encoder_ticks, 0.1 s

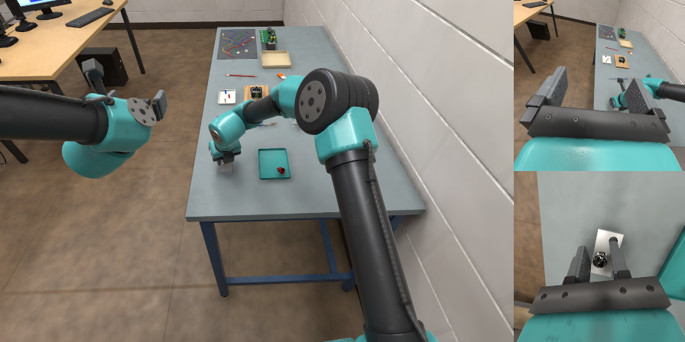R joints -12 58 79 144 -30 23, 733 10 43, 36 10 -93, 26 -97 0, 33. L joints -20 12 126 25 -40 144, 594 176 376, 98 -13 -14, -13 -99 0, 94. Camera 49 -11 701, 67 -9 -73, -14 -99 0
1914,2712,2942,3681,1709,2310,33,1818,2184,3487,2327,1589,3681,94

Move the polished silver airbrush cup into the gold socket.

1914,2712,2942,3681,1709,2310,35,1819,2184,3487,2327,1589,3681,94
